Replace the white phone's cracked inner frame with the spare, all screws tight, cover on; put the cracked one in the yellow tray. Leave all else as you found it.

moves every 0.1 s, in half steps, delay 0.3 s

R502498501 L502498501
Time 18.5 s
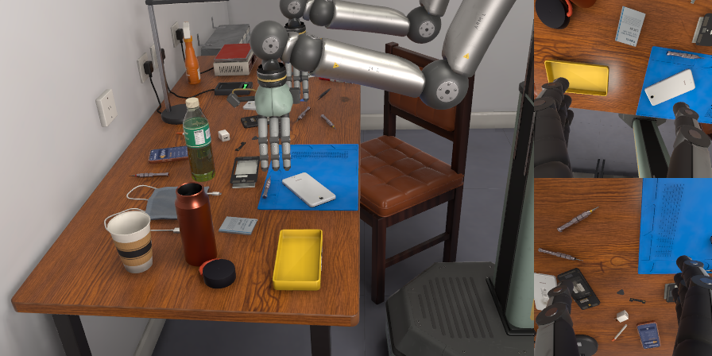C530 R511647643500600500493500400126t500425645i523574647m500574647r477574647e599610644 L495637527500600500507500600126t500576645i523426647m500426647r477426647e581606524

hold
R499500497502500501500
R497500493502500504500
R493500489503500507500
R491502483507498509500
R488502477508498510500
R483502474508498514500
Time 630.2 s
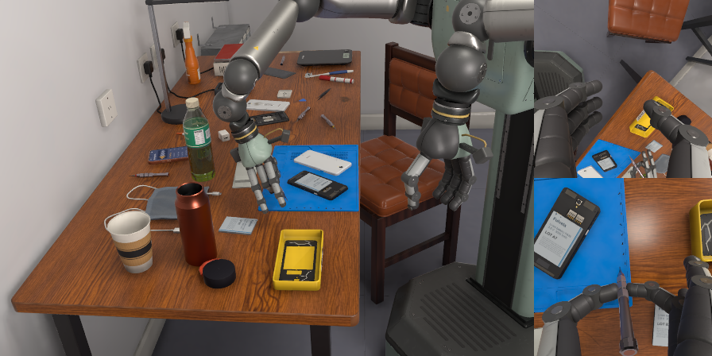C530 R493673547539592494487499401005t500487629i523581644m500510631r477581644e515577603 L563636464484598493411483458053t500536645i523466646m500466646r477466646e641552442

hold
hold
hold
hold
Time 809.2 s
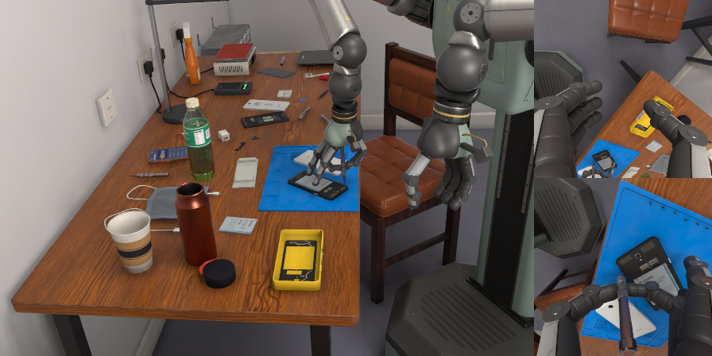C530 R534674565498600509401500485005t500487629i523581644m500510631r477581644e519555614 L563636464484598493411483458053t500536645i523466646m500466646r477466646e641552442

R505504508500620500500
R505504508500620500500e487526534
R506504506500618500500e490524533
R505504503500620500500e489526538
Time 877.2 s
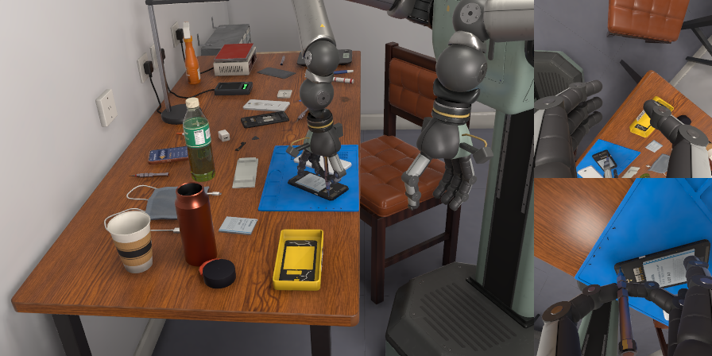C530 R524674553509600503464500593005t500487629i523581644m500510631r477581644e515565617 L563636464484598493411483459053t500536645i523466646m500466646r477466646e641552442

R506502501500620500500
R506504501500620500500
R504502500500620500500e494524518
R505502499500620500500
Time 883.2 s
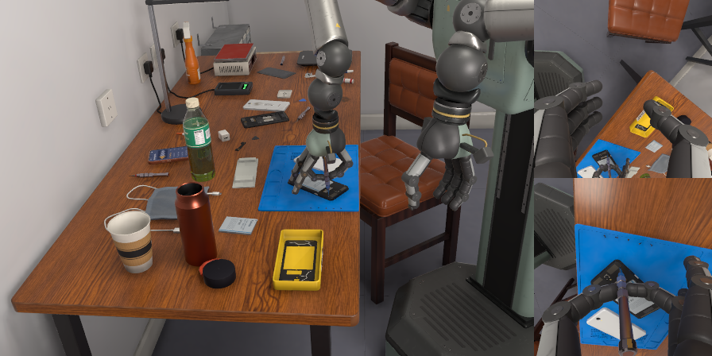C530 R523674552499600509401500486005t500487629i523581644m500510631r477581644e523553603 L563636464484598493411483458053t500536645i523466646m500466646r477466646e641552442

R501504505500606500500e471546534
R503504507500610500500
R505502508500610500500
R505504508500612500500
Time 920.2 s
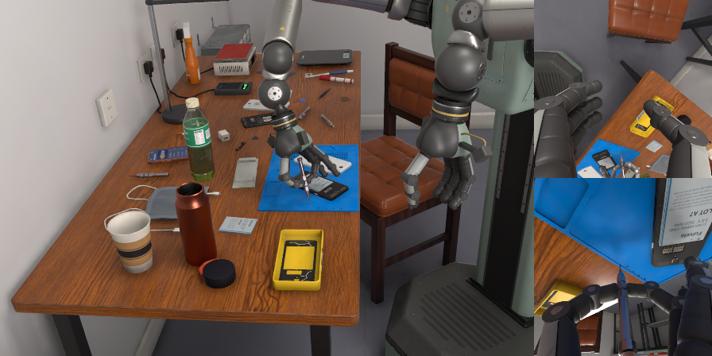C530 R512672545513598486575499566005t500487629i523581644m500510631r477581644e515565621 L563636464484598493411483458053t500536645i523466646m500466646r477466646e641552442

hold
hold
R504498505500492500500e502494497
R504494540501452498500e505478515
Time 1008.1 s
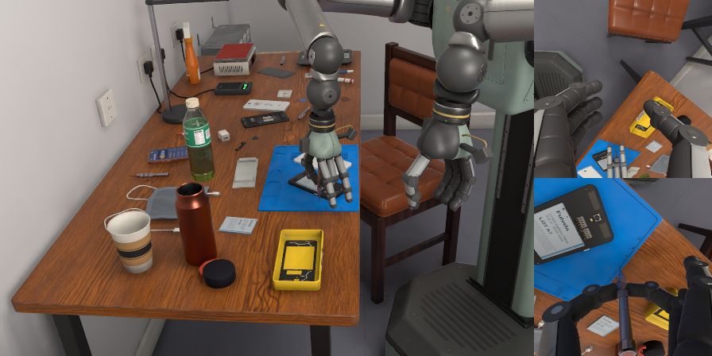C530 R518671542492600495554500416005t500487629i523581644m500510631r477581644e513574614 L563635465484598493411483459053t500536645i523466646m500466646r477466646e641552442

R503496514500410500500e499484525
R502494515498392499500e501480526
R502496515498392499500e502482520
R501496514500390500500e502482515
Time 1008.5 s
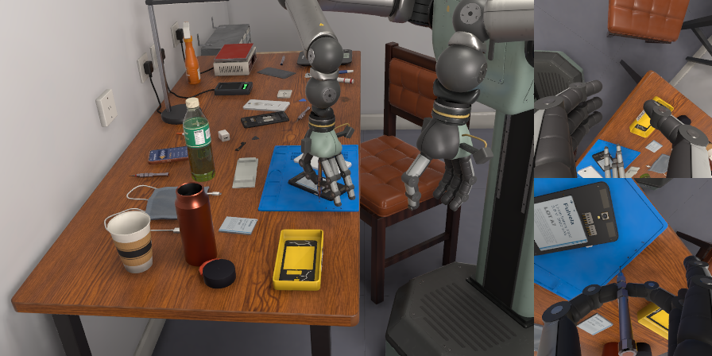C530 R518671543494600493579501438005t500487629i523581644m500510631r477581644e513572616 L563636464484598493411483458053t500536645i523466646m500466646r477466646e641552442

R501496514500392500500e504482509
R499494513498390499500e505480508
R499496513498390499500e507480497
R498494515500390500500
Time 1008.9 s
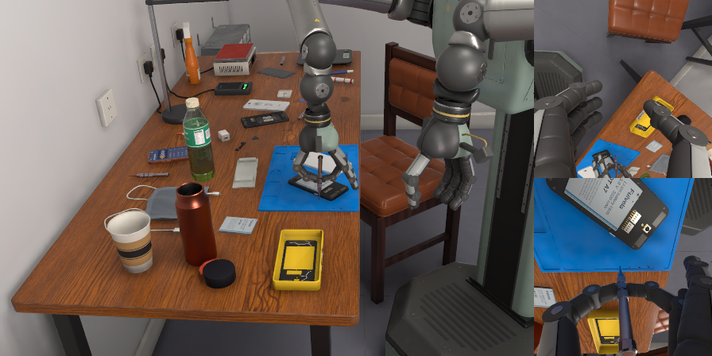C530 R519670546501600491599500514005t500487629i523581644m500510631r477581644e514568620 L563636464484598493411483458053t500536645i523466646m500466646r477466646e641552442

R498496515500392500500
R497496512500390500500
R497496512500390500500e515470471
R498494511498392499500e515472471
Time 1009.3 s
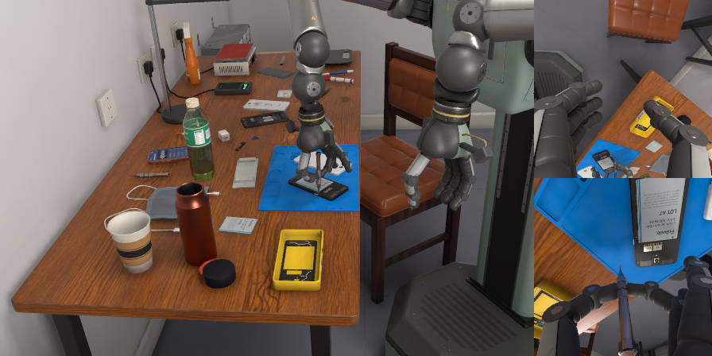C530 R518670549508600496548500588005t500487629i523581644m500510631r477581644e515563619 L563636464484598493411483458053t500536645i523466646m500466646r477466646e641552442

R498494511498392499500e508490479
R497496510500390500500e506496478
R496498511500392500500e504498481
R496504526500392500500e498504496
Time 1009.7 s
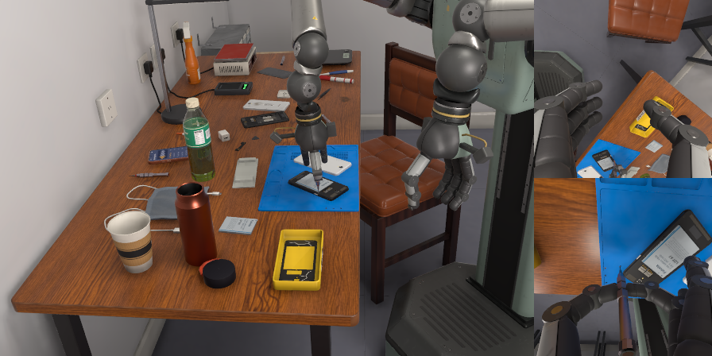C530 R517669551509600503469500595005t500487629i523581644m500510631r477581644e518558614 L563636464484598493411483459053t500536645i523466646m500466646r477466646e641552442

R498512538500392500500e495506509
R499514537498392499500
R499512530498398499500
R500506516500436500500
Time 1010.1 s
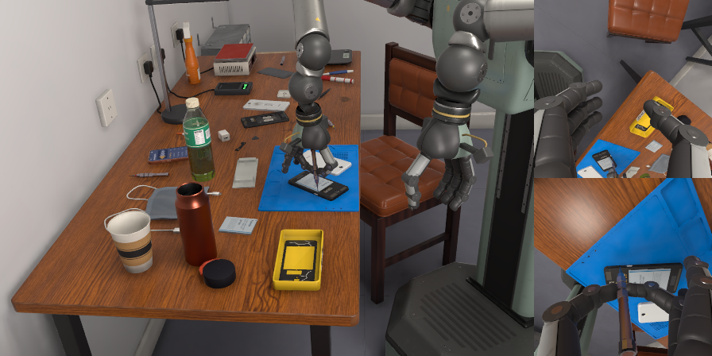C530 R516670556504600508414500551005t500487629i523581644m500510631r477581644e518558613 L563636464484598493411483459053t500536645i523466646m500466646r477466646e641552442

hold
hold
hold
R501498503500500500500
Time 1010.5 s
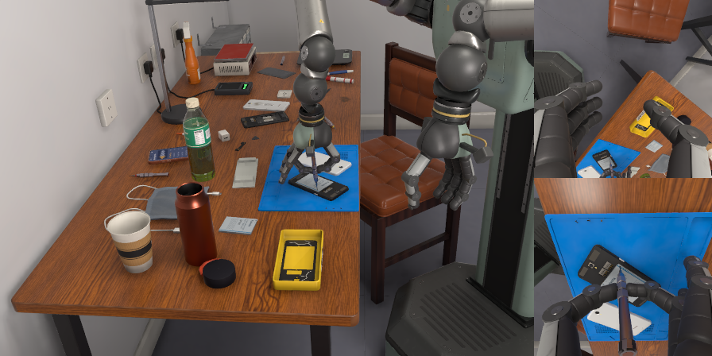C530 R516672560500600509400500504005t500487629i523581644m500510631r477581644e519556613 L563636464484598493411483458053t500536645i523466646m500466646r477466646e641552442

hold
R500500500
R498502499
R498504499
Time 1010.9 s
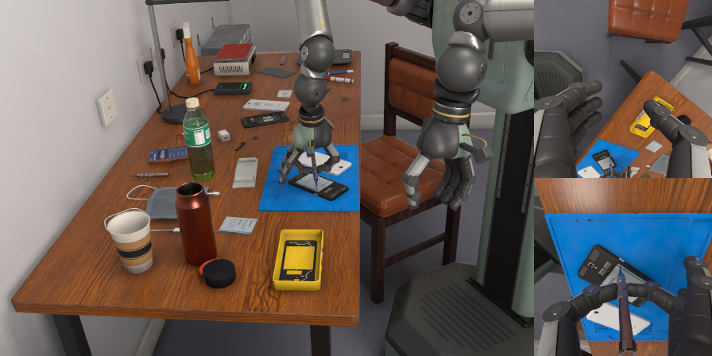C530 R516672560500600510400500504005t500487629i523581644m500510631r477581644e519556613 L563636464484598493411483459053t500536645i523466646m500466646r477466646e641552442

R499504502
R498502503
R497500505
R499500506
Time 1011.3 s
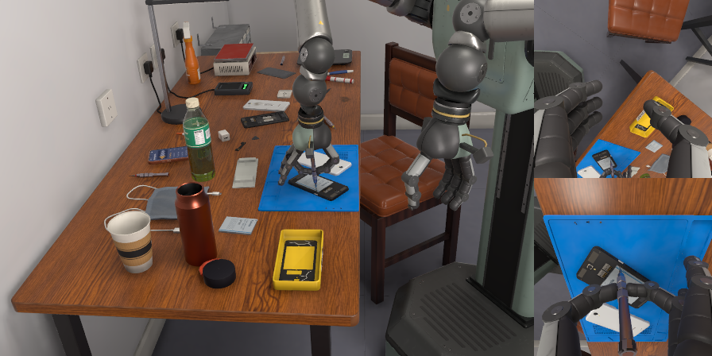C530 R516673559500600510400500504005t500487629i523581644m500510631r477581644e519556613 L563636464484598493411483459053t500536645i523466646m500466646r477466646e641552442

R499500506
R497500505
R497500505
R497498505
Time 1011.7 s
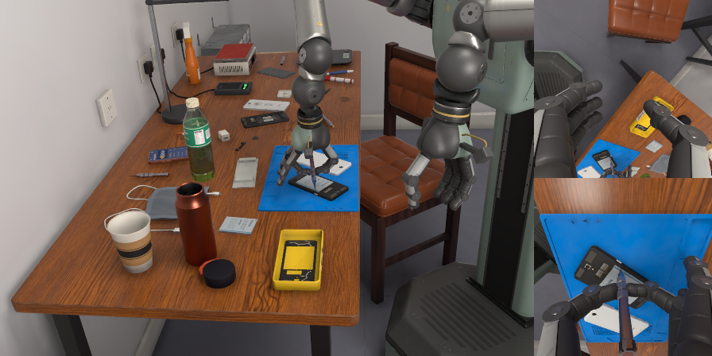C530 R515673560500600510400500505005t500487629i523581644m500510631r477581644e518556613 L563636464484598493411483459053t500536645i523466646m500466646r477466646e641552442

hold
R500498504
hold
hold
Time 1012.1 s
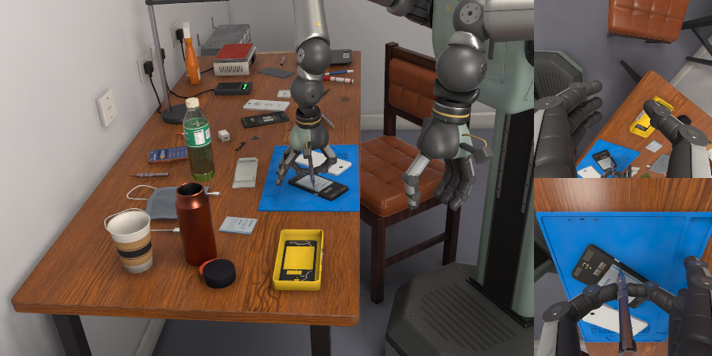C530 R514673561500600510400500505005t500487629i523581644m500510631r477581644e518557614 L563636464484598493411483459053t500536645i523466646m500466646r477466646e641552442

hold
hold
hold
hold
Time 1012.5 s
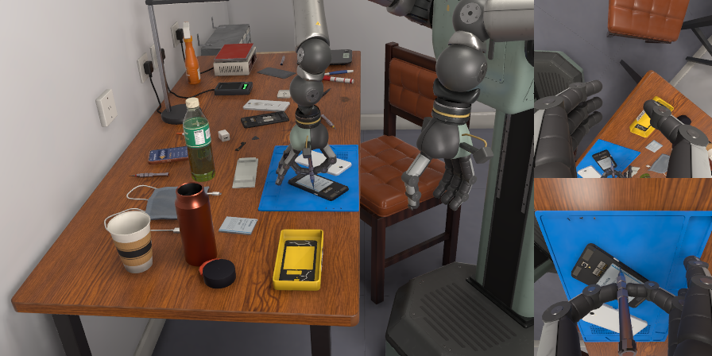C530 R514673561500600510400500505005t500487629i523581644m500510631r477581644e518557614 L563636464484598493411483459053t500536645i523466646m500466646r477466646e641552442

hold
hold
hold
hold
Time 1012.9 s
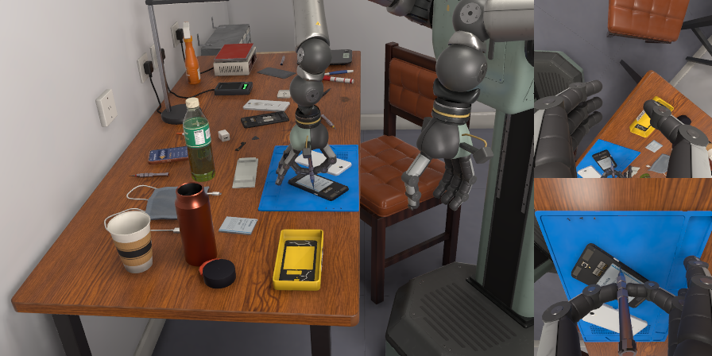C530 R514673561500600510400500505005t500487629i523581644m500510631r477581644e518557614 L563636464484598493411483459053t500536645i523466646m500466646r477466646e641552442

hold
hold
hold
hold
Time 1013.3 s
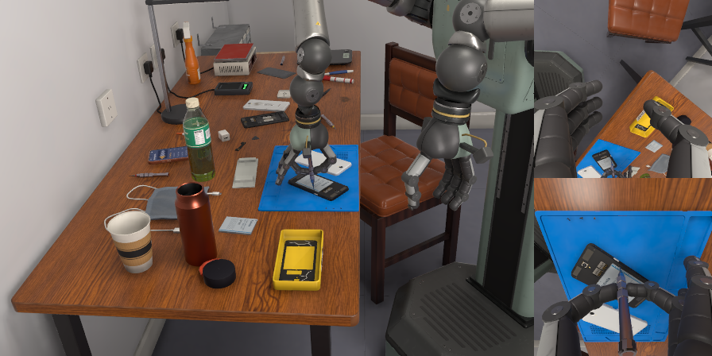C530 R514673561500600510400500505005t500487629i523581644m500510631r477581644e518557614 L563636464484598493411483459053t500536645i523466646m500466646r477466646e641552442

R502498501
R503498499
hold
R504500500
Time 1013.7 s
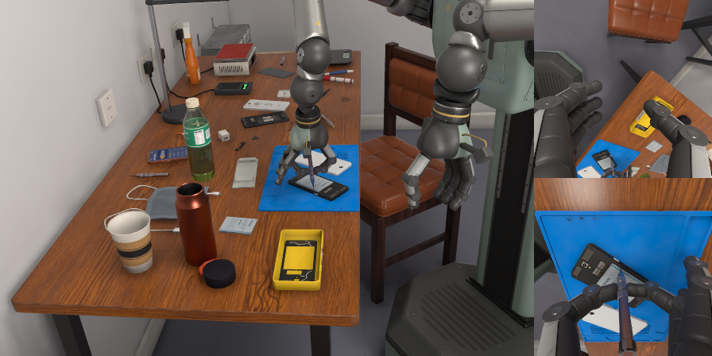C530 R514673561500600510400500505005t500487629i523581644m500510631r477581644e518557614 L563636464484598493411483459053t500536645i523466646m500466646r477466646e641552442

hold
hold
hold
R502502501497498501500
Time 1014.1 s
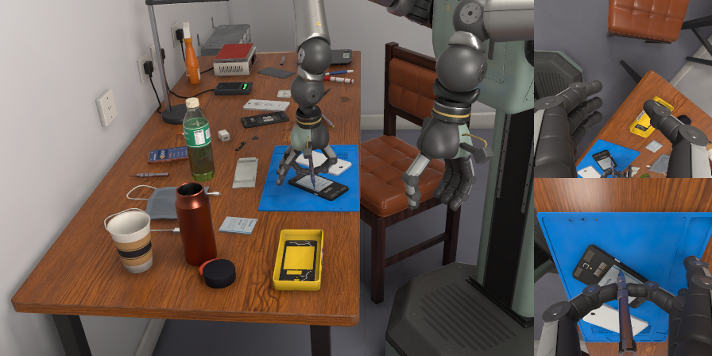C530 R515673560500600510400500505005t500487629i523581644m500510631r477581644e518557614 L563636464484598493411483459053t500536645i523466646m500466646r477466646e641552442

R502504501
hold
R501502503500508500500
R500502504500550500500
R501502505500594500500e483538525
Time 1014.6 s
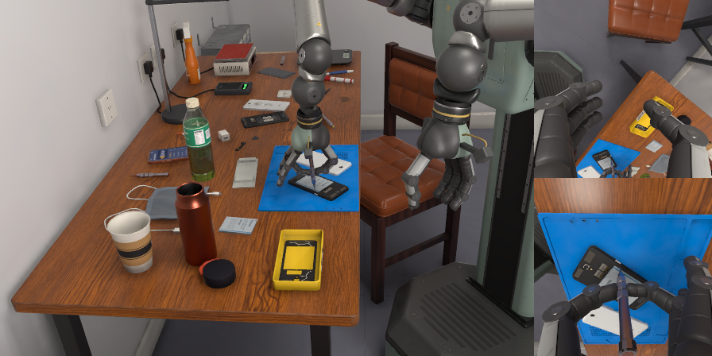C530 R515674560500600508400500504005t500487629i523581644m500510631r477581644e518557614 L563635465484598493411483459053t500536645i523466646m500466646r477466646e641552442

R503502507500614500500e478552538
R502502508500620500500
R503502507500620500500
R506502506501620498500
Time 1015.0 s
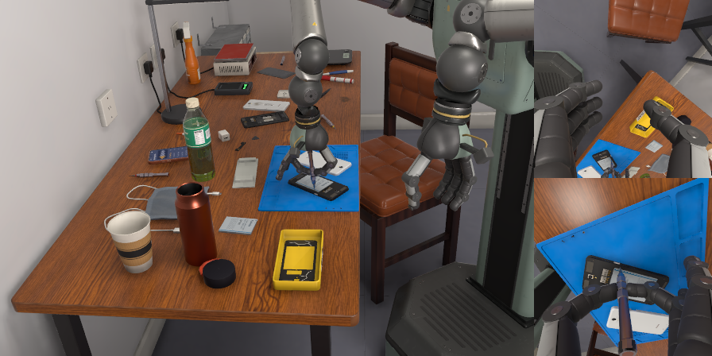C530 R515674561505600507418500557005t500487629i523581644m500510631r477581644e515563619 L563636464484598493411483458053t500536645i523466646m500466646r477466646e641552442

R506502506500620500500
R506502506500620500500e494526538
R505502503500620500500e496520530
R506502501501620498500e497516524
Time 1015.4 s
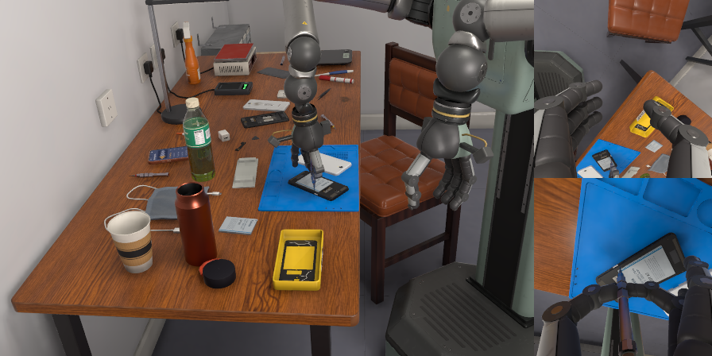C530 R516674561509600500494500600005t500487629i523581644m500510631r477581644e513571628 L563636464484598493411483459053t500536645i523466646m500466646r477466646e641552442

R507502500501618498500
R505502499500620500500e498520515
R505502499500622500500
R505502499500620500500
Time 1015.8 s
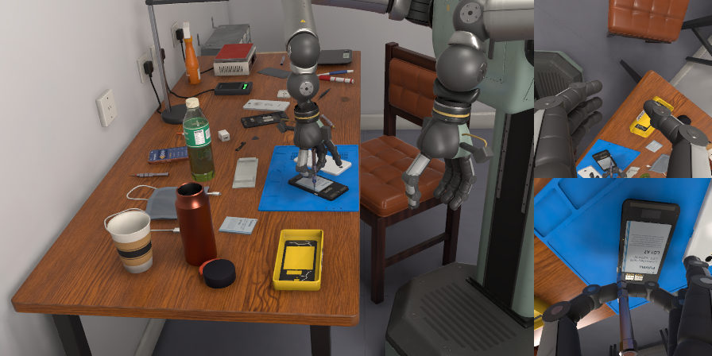C530 R516674561506600493573500568005t500487629i523581644m500510631r477581644e512574634 L563636465484598493411483459053t500536645i523466646m500466646r477466646e641552442

R504502498500620500500e497514493
R504502498500620500500
R502502497501618498500
R502502497499620497500e497510477
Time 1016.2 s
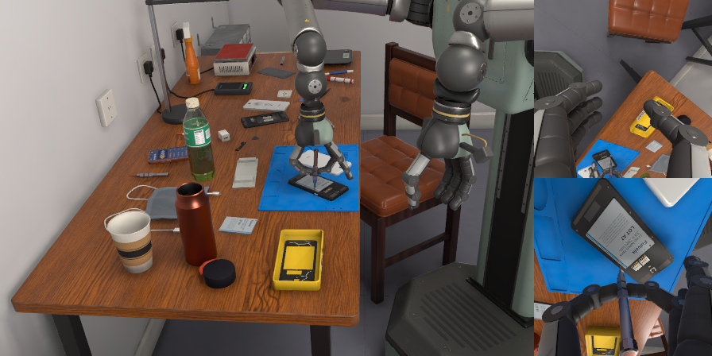C530 R517674560498600490599501485005t500487629i523581644m500510631r477581644e512578636 L563635465484598493411483459053t500536645i523466646m500466646r477466646e641552442

R499502497500620500500e500484469
R498502499500622500500e504468458
R497502501500622500500e506464459
R497502501500620500500e508468456
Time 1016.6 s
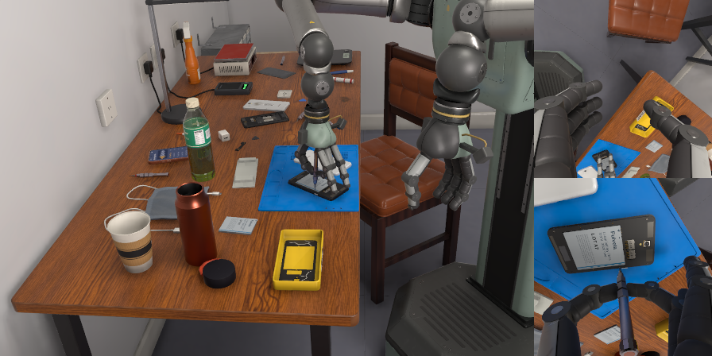C530 R516674559492600495551500414005t500487629i523581644m500510631r477581644e512578631 L563636465484598493411483459053t500536645i523466646m500466646r477466646e641552442

R497502501500618500500e504484465
R496502502500622500500e504488470
R497502505500620500500e503496476
R497502505500612500500
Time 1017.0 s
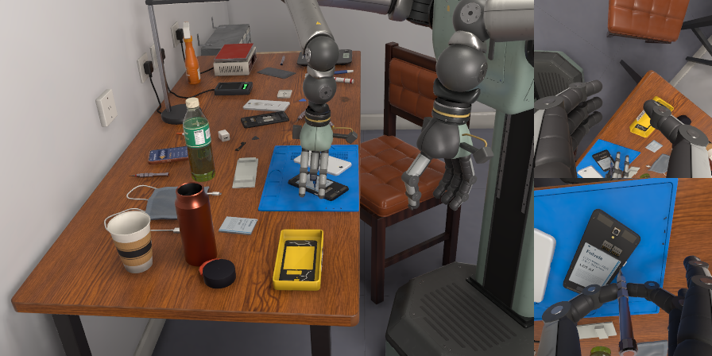C530 R515674559491600503465499406005t500487629i523581644m500510631r477581644e513571623 L563636464484598493411483459053t500536645i523466646m500466646r477466646e641552442

R500502504498570499500
hold
R503502502500504500500
hold
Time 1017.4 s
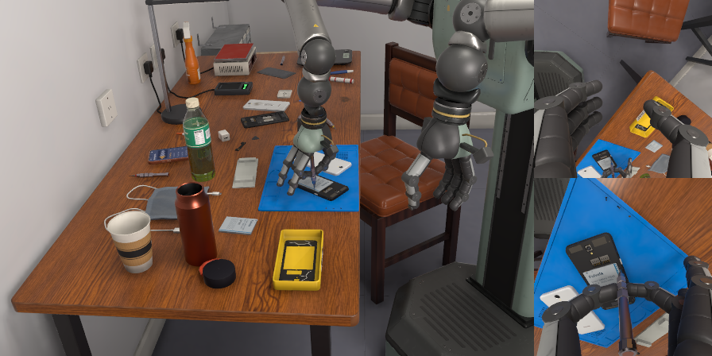C530 R515674560495600508411499455005t500487629i523581644m500510631r477581644e513572621 L563636464484598493411483458053t500536645i523466646m500466646r477466646e641552442

R502502501
hold
R501494503
R501486503500492500500
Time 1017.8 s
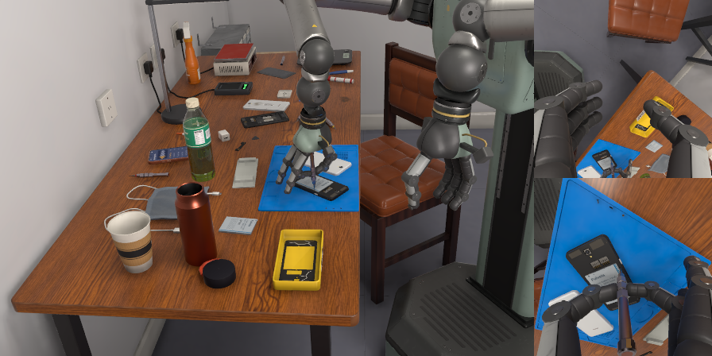C530 R515674560495600508410499457005t500487629i523581644m500510631r477581644e513572620 L563636464484598493411483459053t500536645i523466646m500466646r477466646e641552442

R501488498500452500500t500522482m500467470e504478500
R504494498500412500500e505476499
R504496500500394500500
R504498500500390500500
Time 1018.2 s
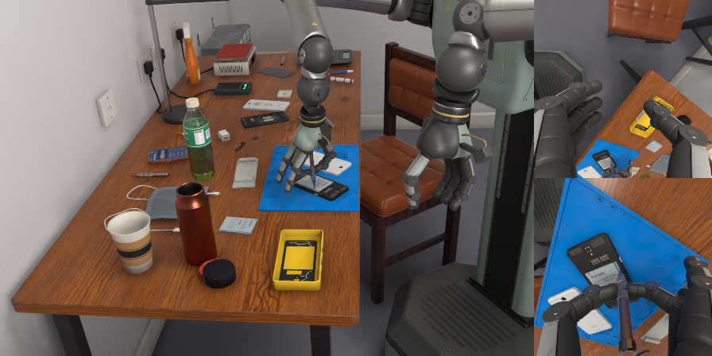C530 R515672559494600507423500436005t500487629i523581644m500510631r477581644e513570621 L563636465484598493411483459053t500536645i523466646m500466646r477466646e641552442

R504500500500390500500e503484514
R503498502500390500500
R505498503500390500500e504482521
R505498503498388499500
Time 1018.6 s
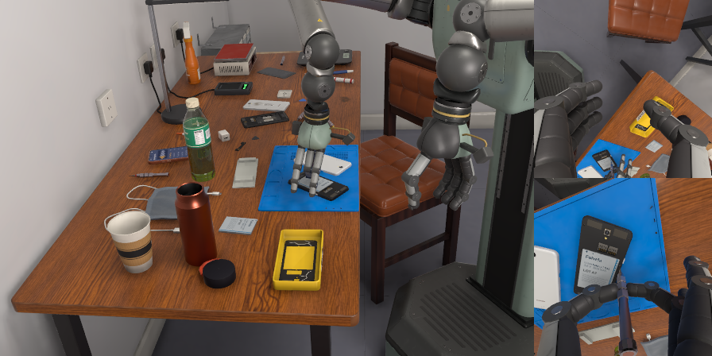C530 R515672559490600500494500400005t500487629i523581644m500510631r477581644e514566623 L563636465484598493411483458053t500536645i523466646m500466646r477466646e641552442

R504498505500388500500
R502498504500390500500e505486515
R504500505500390500500
R503498507500388500500
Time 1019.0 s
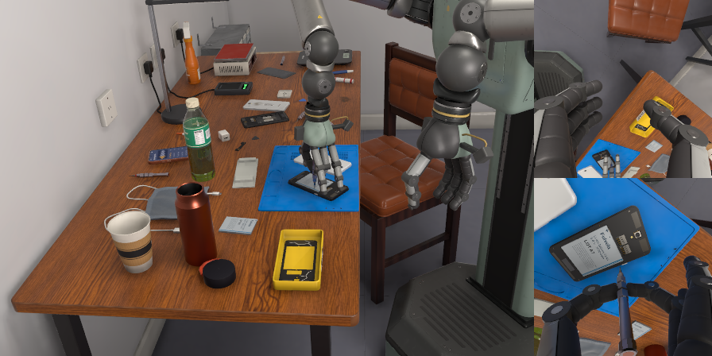C530 R516672559493600493570500429005t500487629i523581644m500510631r477581644e515563627 L563635465484598493411483459053t500536645i523466646m500466646r477466646e641552442

R501498505500388500500e496508514
R500500504500388500500
R501500505500388500500
R500498504500388500500e498504499
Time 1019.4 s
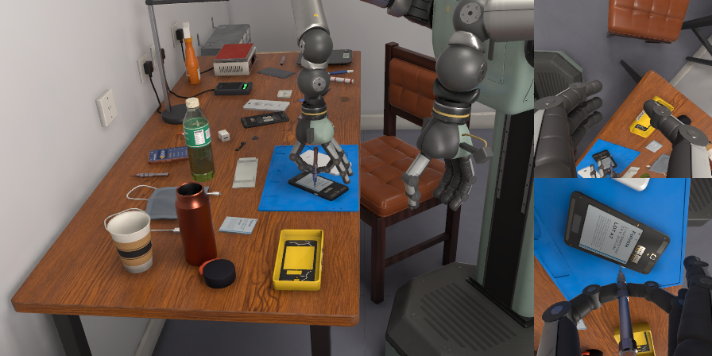C530 R517672560499600491600500494005t500487629i523581644m500510631r477581644e516562630 L563635464484598493411483459053t500536645i523466646m500466646r477466646e641552442

R500498504500388500500
R499500506500390500500e497510486
R498498503497388501500
R496498502498388499500e499504478
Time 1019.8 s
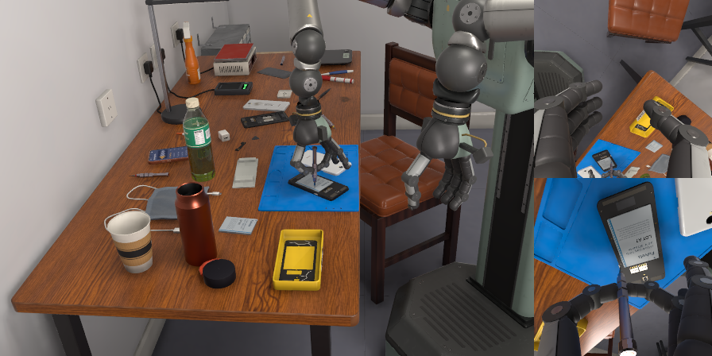C530 R517672561506600494572500570005t500487629i523581644m500510631r477581644e515562630 L563636465484598493411483459053t500536645i523466646m500466646r477466646e641552442

R496498502500390500500
R497498501499390502500e504492465
R497498501499388502500e501498470
R498498499500388500500
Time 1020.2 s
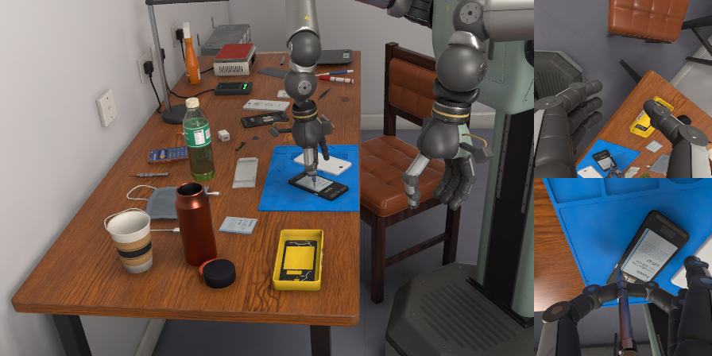C530 R516672561509600500497500600005t500487629i523581644m500510631r477581644e515562625 L563636465484598493411483459053t500536645i523466646m500466646r477466646e641552442

R498498499500390500500e502500473
R498498499500388500500
R501500498500390500500
R501498498500398500500
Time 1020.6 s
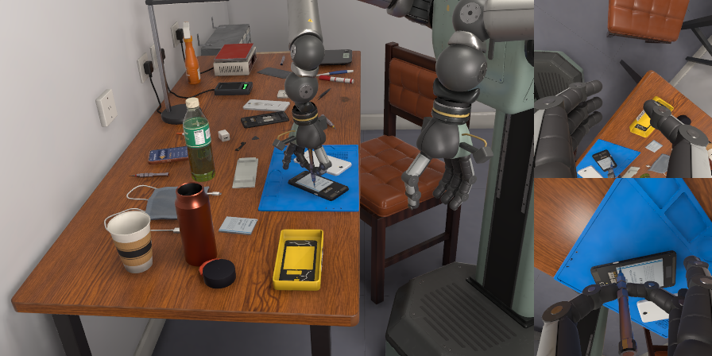C530 R515672561506600507423500564005t500487629i523581644m500510631r477581644e516561619 L563636464484598493411483459053t500536645i523466646m500466646r477466646e641552442

R502498501500436500500
hold
R501500503500496500500
hold
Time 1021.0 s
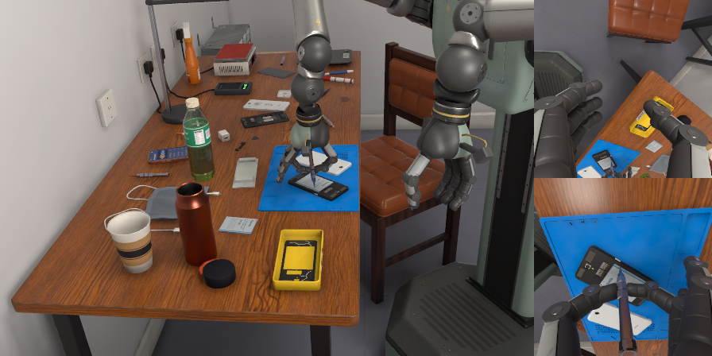C530 R515672560500600509400500500005t500487629i523581644m500510631r477581644e518557615 L563636464484598493411483459053t500536645i523466646m500466646r477466646e641552442

hold
R501506503
R502514504
R502512504
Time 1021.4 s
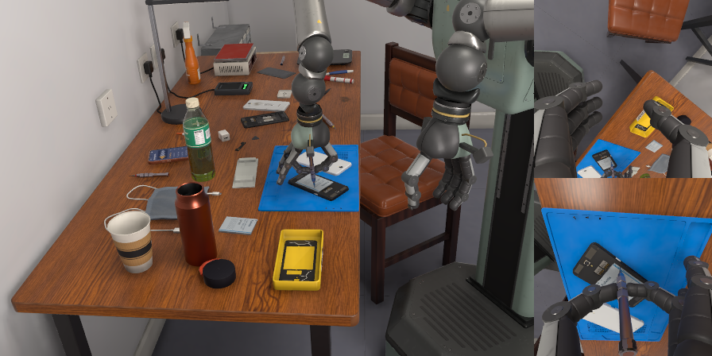C530 R515672560500600509400500499005t500487629i523581644m500510631r477581644e518557615 L563636464484598493411483459053t500536645i523466646m500466646r477466646e641552442

R501502503497508501500
R501502505498550499500
R501502505500594500500
R501502505500616500500
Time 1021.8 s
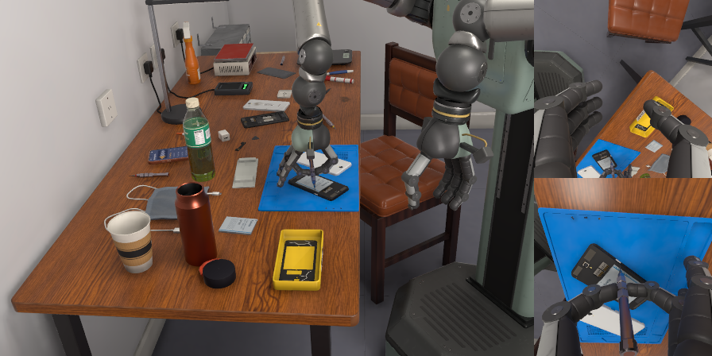C530 R515674560500600509400500501005t500487629i523581644m500510631r477581644e517558615 L563636464484598493411483459053t500536645i523466646m500466646r477466646e641552442

R503502507500620500500
R503502507500622500500
R505502508500622500500e490530536
R506502506500620500500e492528537
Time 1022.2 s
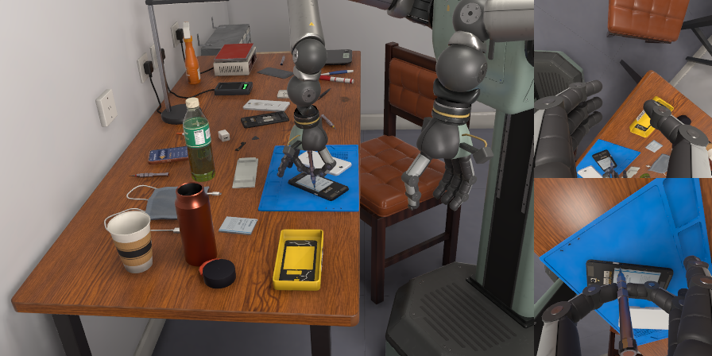C530 R515674561506600506429500571005t500487629i523581644m500510631r477581644e515565621 L563636464484598493411483459053t500536645i523466646m500466646r477466646e641552442

R507502504500620500500e493530535
R505502503500620500500e494530534
R505502503500620500500
R506502501500620500500
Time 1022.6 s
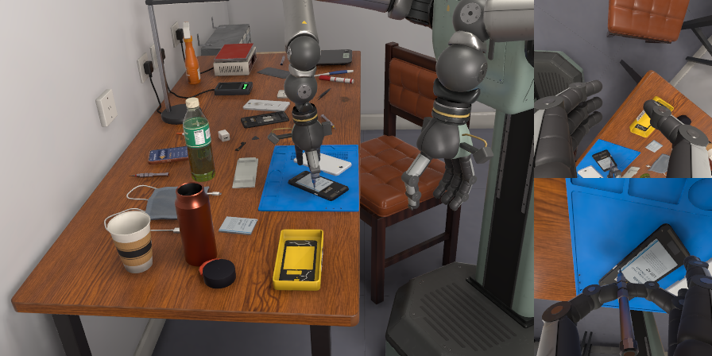C530 R516674561508600498522501598005t500487629i523581644m500510631r477581644e513571630 L563636465484598493411483459053t500536645i523466646m500466646r477466646e641552442

R507502500500622500500e497524521
R505502499500620500500
R504502498501618498500e497514505
R504502498501620498500
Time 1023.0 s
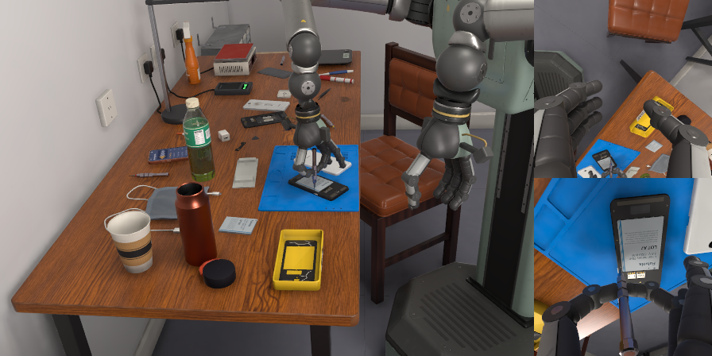C530 R517674561503600491590501544005t500487629i523581644m500510631r477581644e512576636 L563636465484598493411483459053t500536645i523466646m500466646r477466646e641552442

R504502498500622500500
R503502499500622500500
R501502498500620500500e496508479
R499502497500620500500e500484465
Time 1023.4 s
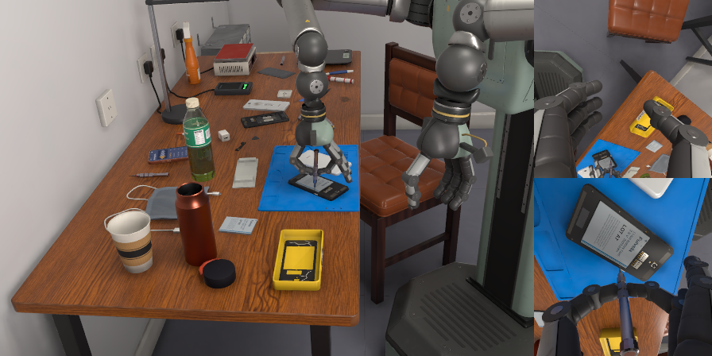C530 R517674560496600491591500458005t500487629i523581644m500510631r477581644e512579635 L563636465484598493411483459053t500536645i523466646m500466646r477466646e641552442

R498502499500620500500e503468460
R498502499500620500500e506458459
R497502501500620500500e507466457
R496502502500620500500e506474462
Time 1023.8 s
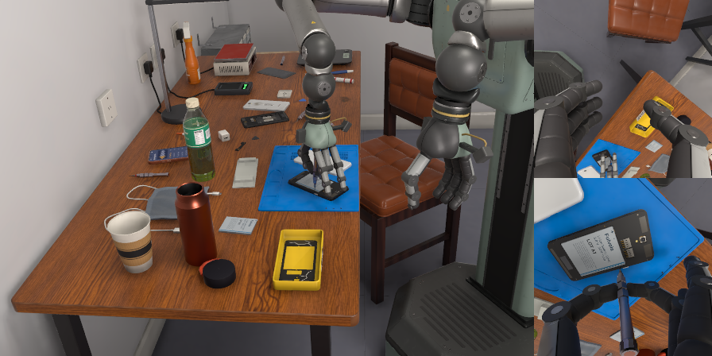C530 R516674559491600496534500406005t500487629i523581644m500510631r477581644e512577629 L563635465484598493411483459053t500536645i523466646m500466646r477466646e641552442

R496502502500618500500
R498502503498620499500e501502482
R497502505498612499500e503494488
R498502503500570500500
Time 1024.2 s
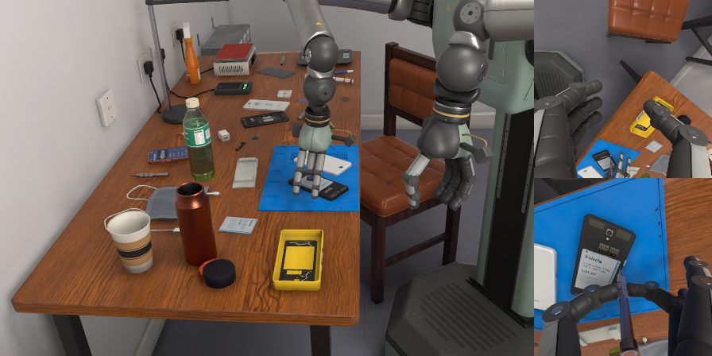C530 R515674559492600505440500420005t500487629i523581644m500510631r477581644e513571622 L563636464484598493411483459053t500536645i523466646m500466646r477466646e641552442

R501502503500526500500
hold
hold
R502494501
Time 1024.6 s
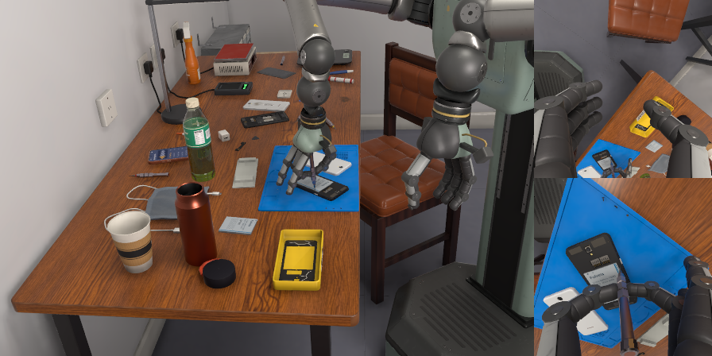C530 R515674560495600508412500452005t500487629i523581644m500510631r477581644e513571620 L563636464484598493411483459053t500536645i523466646m500466646r477466646e641552442

R502486501500492500500
R502488501500452500500
R503494499500406500500e505476503
R504496500500386500500
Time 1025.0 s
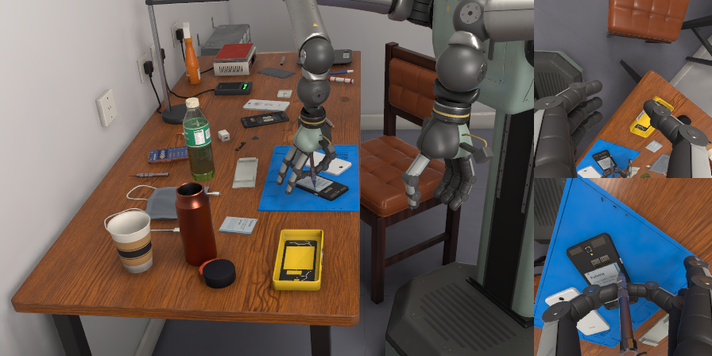C530 R515673560495600508413500450005t500487629i523581644m500510631r477581644e513570620 L563636464484598493411483458053t500536645i523466646m500466646r477466646e641552442

R504498500500382500500
R504500500500382500500e503482518
R505498503498382499500
R505498503500382500500e504482521
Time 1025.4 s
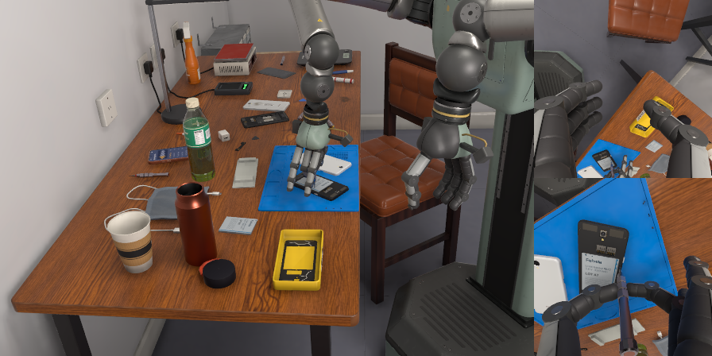C530 R515672559491600502474500403005t500487629i523581644m500510631r477581644e514566622 L563635464484598493411483459053t500536645i523466646m500466646r477466646e641552442

R505498503500382500500
R502498504500380500500e505484519
R503500507498382499500
R503498507498382499500e506488510
